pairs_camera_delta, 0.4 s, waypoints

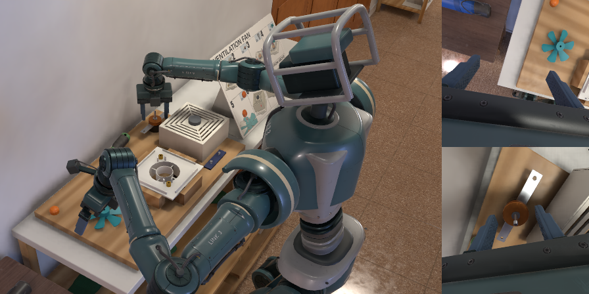R -219 -105 1903, -6 70 71, 99 -7 15, 63. L -299 156 1362, -39 60 70, 41 -57 71, 110. Base. Camera 1220, 6 -77 -63

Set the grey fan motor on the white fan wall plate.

R: position x=-1 y=+16 z=+12 rotation rx=+0.0 ry=-0.1 rz=+0.1 | L: position x=+0 y=+0 z=+0 | base forward=+0 left=+0 turn_left=+0.0
